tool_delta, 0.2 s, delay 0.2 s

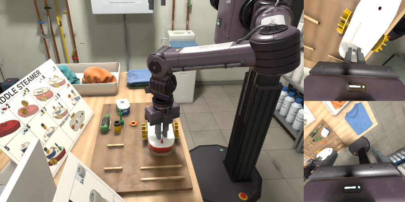R 26 178 1105, 0 100 0, 47 0 88, 110. L 35 534 621, 0 100 1, 89 0 45, 15. Base. Camera 615, 0 53 85, 100 0 0

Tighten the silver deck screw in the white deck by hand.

R500500500 L500500500500500502485 B500500500
